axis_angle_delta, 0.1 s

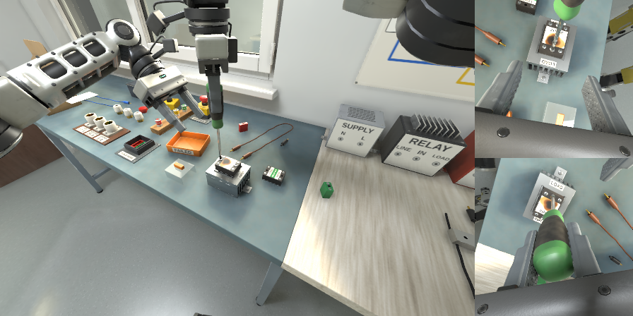R 463 93 243, 0 0 -100, 96 27 0, 29. L 488 167 184, -23 -63 -74, -94 34 0, 64. Base. Head 6 42. Camera 123 9 398, 74 8 -67, 11 -99 0

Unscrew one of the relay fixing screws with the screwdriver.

right position: 0.0 0.0 -0.3; rotation: 0.00 0.00 1.00 12.5; gripper: 1.9
left position: 0.0 0.0 0.0
